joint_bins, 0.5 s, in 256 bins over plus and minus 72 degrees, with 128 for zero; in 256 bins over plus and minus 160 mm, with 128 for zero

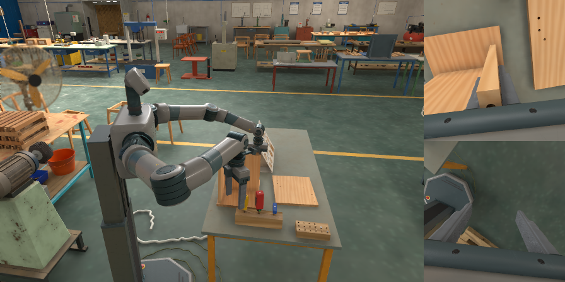R joints 127 68 -117 122 -74 90 -149, 466 -384 490, -1 0 -100, 34 -94 0, 90. L joints 79 32 -101 52 -87 71 95, 754 355 194, 0 0 -100, 96 -27 0, 18. Torso joints 886. Base. Camera 283 -1335 1220, 9 90 -44, 99 -10 -1

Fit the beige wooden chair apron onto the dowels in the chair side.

127 126 128 126 128 128 128 178 122 123 129 115 129 125 121 0 127 128 128 128
